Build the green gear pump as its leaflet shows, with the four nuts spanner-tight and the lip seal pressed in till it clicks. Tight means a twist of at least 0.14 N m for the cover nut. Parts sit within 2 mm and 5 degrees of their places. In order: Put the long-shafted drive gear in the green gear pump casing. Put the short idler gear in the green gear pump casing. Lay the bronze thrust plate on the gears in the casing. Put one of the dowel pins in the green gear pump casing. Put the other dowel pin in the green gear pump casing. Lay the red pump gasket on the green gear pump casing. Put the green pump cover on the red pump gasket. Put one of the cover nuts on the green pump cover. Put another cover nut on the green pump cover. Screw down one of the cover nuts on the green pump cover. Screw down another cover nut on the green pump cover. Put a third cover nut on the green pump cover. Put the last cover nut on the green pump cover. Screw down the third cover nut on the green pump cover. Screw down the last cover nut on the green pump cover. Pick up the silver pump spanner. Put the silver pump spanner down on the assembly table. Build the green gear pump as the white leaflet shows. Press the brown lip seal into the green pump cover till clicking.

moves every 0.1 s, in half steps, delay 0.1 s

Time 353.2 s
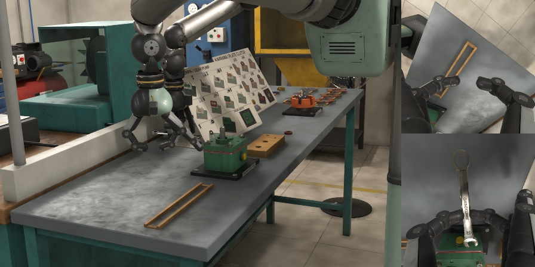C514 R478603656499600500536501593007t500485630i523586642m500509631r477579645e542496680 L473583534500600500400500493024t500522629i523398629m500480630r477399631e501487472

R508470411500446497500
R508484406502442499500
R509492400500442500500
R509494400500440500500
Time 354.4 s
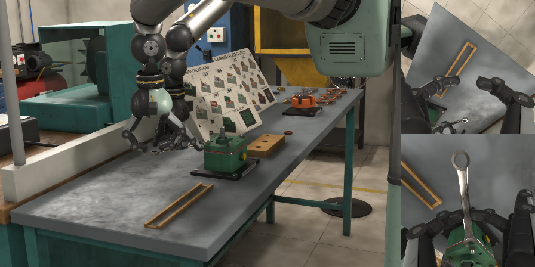C514 R481602609500600500443500582007t500485630i523586642m500509631r477579645e531490651 L473583534500600500400500493024t500522629i523398629m500480630r477399631e501487472

hold
hold
R507498502
R511498504
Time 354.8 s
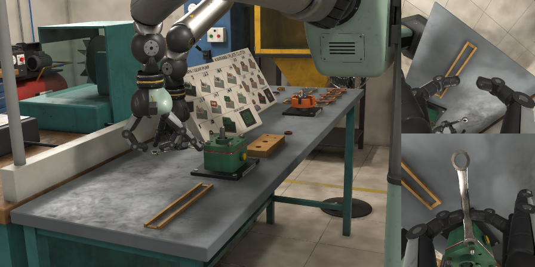C514 R482602609500600501443499582007t500485630i523586642m500509631r477579645e531490651 L473583534500600500400500493024t500522629i523398629m500480630r477399631e501487472

R514498504499500498500
R515498503
R515500503
R514500504
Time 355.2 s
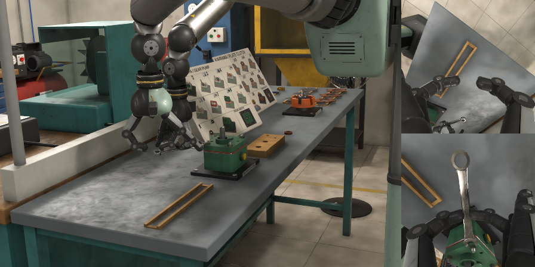C514 R484603610500600500443500582007t500485630i523586642m500509631r477579645e532490653 L473583534500600500400500493024t500522629i523398629m500480630r477399631e501487472

R512500506
R509498505
R507498505
hold
